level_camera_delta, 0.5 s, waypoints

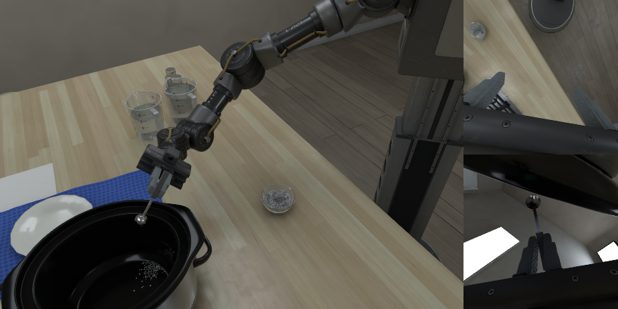R -179 532 530, 1 -23 -97, 83 55 -12, 11. L 453 254 589, 0 100 0, 95 0 -31, 110. Camera 797, -3 65 76, 100 5 0

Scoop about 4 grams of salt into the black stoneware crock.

R527493488518484509490 L500500500
